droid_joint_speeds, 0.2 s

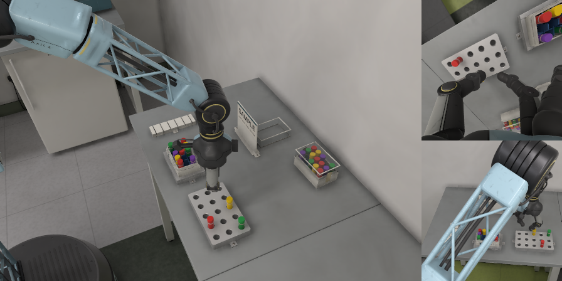R joints 52 48 27 92 -24 46 -71, 671 -396 116, 2 3 -100, 57 82 4, 24, tips 0 -25 176, 30 124 157, 0 22 178, -30 125 157. Torso joints 583. Base. Camera 349 -1009 910, 34 65 -68, 86 -50 -5

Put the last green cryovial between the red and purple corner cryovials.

[0.09, 0.18, -0.14, -0.45, 0.16, 0.16, 0.14, 0.84, 0.000, 0.000, 0.000, 0.000, 0.000, 0.000, 0.000, 0.000, 0.000, 0.000, 0.000, 0.000, 0.000, 0.000, 0.000, 0.00]
